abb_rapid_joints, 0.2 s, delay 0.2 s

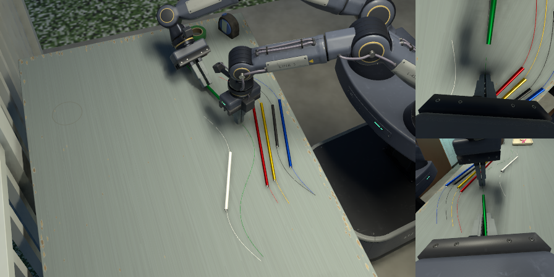R joints 24 64 4 38 27 100 61, 597 -266 26, -12 83 -54, 99 15 0, 8. L joints -42 72 -26 45 8 75 128, 570 -107 12, 0 0 -100, -98 -18 0, 1. Torso joints 394. Camera 1057 714 1196, -25 -54 -80, -90 44 -2
T_ROB_R: MoveAbsJ [23.8,63.7,4.3,37.6,27.1,99.6,61.5], vmax, fine, tool0;
T_ROB_R: g_MoveTo 8.1;
T_ROB_L: MoveAbsJ [-41.6,72.2,-26.1,45.3,7.8,75.2,128.5], vmax, fine, tool0;
T_ROB_L: g_MoveTo 1.5;
Set_torso [394.4];

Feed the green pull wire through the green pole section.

T_ROB_R: MoveAbsJ [22.4,64.4,4.4,37.9,26.7,99.0,61.2], vmax, fine, tool0;
T_ROB_R: g_MoveTo 7.5;
T_ROB_L: MoveAbsJ [-41.5,72.2,-26.2,43.8,7.6,76.7,128.6], vmax, fine, tool0;
T_ROB_L: g_MoveTo 5.0;
